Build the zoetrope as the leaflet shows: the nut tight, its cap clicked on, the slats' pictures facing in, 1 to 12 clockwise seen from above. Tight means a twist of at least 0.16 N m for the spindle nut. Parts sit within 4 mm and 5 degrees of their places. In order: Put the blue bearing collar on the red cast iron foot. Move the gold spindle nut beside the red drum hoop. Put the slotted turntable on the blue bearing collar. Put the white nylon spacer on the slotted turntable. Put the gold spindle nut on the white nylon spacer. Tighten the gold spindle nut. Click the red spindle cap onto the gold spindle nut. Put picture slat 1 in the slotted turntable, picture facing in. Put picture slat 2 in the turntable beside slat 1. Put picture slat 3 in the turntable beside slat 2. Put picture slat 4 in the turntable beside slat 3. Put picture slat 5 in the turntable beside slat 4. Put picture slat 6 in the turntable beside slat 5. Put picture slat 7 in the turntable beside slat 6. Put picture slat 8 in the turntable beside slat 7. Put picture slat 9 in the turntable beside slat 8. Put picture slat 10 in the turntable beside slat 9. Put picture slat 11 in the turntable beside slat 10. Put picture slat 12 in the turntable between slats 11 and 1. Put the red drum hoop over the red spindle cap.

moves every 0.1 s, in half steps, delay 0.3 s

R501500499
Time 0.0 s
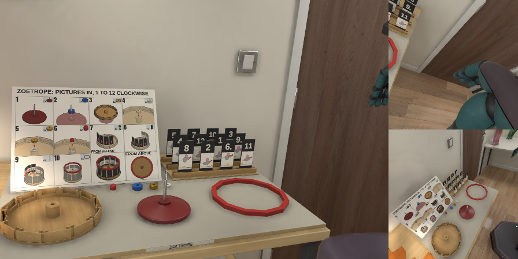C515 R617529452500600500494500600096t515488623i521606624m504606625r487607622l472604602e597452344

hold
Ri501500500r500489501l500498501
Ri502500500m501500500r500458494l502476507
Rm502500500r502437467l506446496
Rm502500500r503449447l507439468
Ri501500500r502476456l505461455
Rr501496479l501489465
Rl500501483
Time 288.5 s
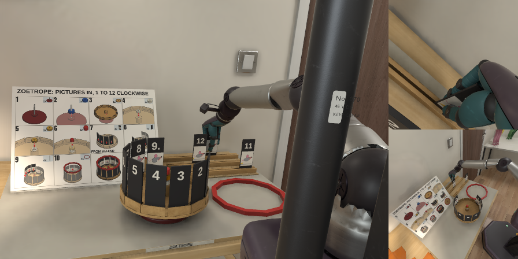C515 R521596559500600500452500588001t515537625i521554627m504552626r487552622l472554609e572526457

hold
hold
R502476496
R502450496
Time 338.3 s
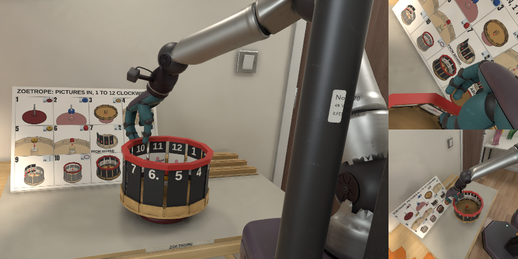C515 R469566474507599491426511566028t515525625i524569625m506568625r490541565l479540559e556475420

R522424506
R539426515
R560434523
R574446529
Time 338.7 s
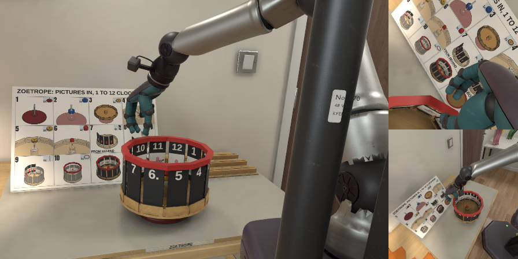C515 R469559474506599492426510566028t515525625i524569625m506568625r490540566l479540559e558473417

R573458530
R562470524
R539480515
hold
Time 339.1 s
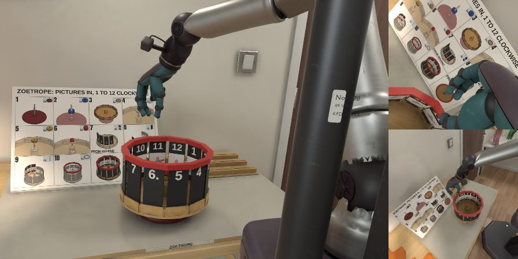C515 R477548478506599492426510566028t515525625i524569625m506568625r490540566l479540559e565470414

hold
hold
hold
hold
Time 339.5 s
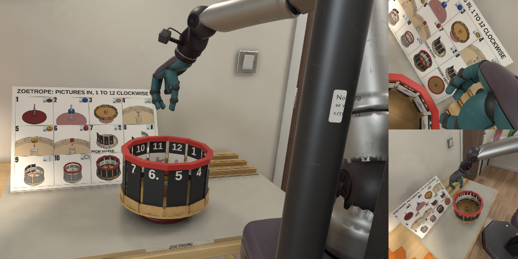C515 R485544481506599491426511566028t515525625i524569625m506568625r490540566l479540559e569469413

hold
hold
hold
hold
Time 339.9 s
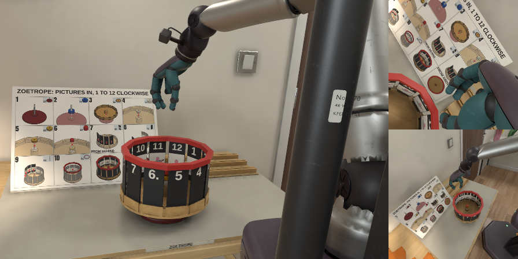C515 R485544481507599491426511566028t515525625i524569625m506568625r490540566l479540559e569469413

hold
hold
hold
hold
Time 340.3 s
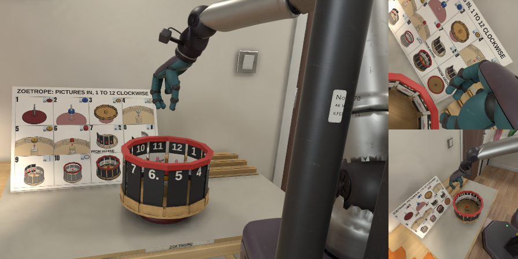C515 R485544481507599491426511566028t515525625i524569625m506568625r490540566l479540559e569469413

done
